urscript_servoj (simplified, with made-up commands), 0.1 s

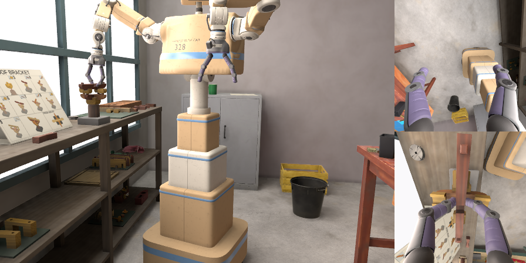R joints -25 130 0 125 -47 7 37, 290 -468 1028, 5 -9 -99, -22 97 -10, 12, tips 0 -14 145, 0 15 146. L joints 110 34 -105 97 -84 15 -119, 411 273 1066, 0 0 -100, 0 -100 0, 126, tips 0 75 146, 0 -74 147. Torso joints 592. Base. Camera 1616 779 1078, -89 -43 -17, -44 90 1
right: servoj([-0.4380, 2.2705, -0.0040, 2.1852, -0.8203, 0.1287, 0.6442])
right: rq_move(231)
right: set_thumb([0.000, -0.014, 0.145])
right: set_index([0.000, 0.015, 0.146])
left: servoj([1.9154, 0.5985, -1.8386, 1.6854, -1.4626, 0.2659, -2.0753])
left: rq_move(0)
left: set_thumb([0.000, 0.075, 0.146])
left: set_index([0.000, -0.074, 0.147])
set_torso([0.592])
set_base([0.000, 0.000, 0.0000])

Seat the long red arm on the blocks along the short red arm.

right: servoj([-0.4172, 2.2309, -0.0331, 2.1378, -0.8072, 0.1847, 0.5798])
right: rq_move(255)
right: set_thumb([0.000, 0.016, 0.128])
right: set_index([0.000, -0.028, 0.117])
set_base([0.000, 0.000, -0.0002])
